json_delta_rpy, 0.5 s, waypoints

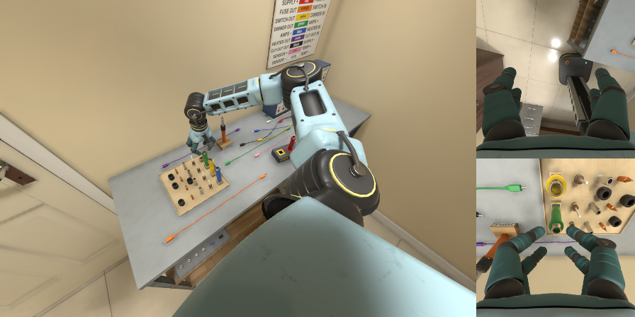R 521 -341 127, 18 -5 -98, 25 97 0, 30, tips 19 -23 131, 19 23 131, -19 23 131, -19 -23 131. L 391 270 327, 0 0 -100, 0 -100 0, 112, tips 19 66 131, 19 -66 131, -19 -66 131, -19 66 131. Base. Head -52 50. Camera 102 -60 619, 40 -51 -76, -78 -62 0

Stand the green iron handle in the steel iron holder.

{"right": {"position": {"x": 1.6, "y": 1.2, "z": -26.0}, "rotation": {"roll": 0.2, "pitch": -0.4, "yaw": 0.0}, "thumb": {"thumb_x": 0.0, "thumb_y": 0.7, "thumb_z": -0.3}, "index": {"index_x": 0.0, "index_y": 0.1, "index_z": 0.0}, "middle": {"middle_x": 0.0, "middle_y": 0.3, "middle_z": 0.1}, "ring": {"ring_x": 0.0, "ring_y": -0.3, "ring_z": 0.1}}, "left": {"position": {"x": -0.3, "y": -1.1, "z": 0.4}}, "base": {"forward": 0.0, "left": -0.1, "turn_left": 0.0}, "head": {"pan": 0.1, "tilt": 0.0}}
